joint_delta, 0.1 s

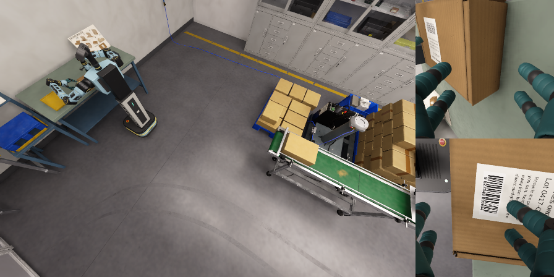R joints 81 21 -77 91 85 -100 66, 459 -33 925, -7 2 -100, 100 5 -7, 82, tips 18 -66 130, 19 32 132, -19 32 132, -19 -66 129. L joints 41 43 -25 82 97 -94 -71, 517 212 913, -3 -73 -68, 2 68 -73, 72, tips 18 44 131, 19 -44 131, -19 -44 131, -19 44 131. Torso joints 648. Base. Camera -1571 559 2295, 18 -38 -91, -86 -51 4

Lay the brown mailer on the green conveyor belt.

R493607509610437573300498t500516502i500513499m500512499r500516502 L481468482511490534504501t500500500i500500500m500500500r500500501 B500500500
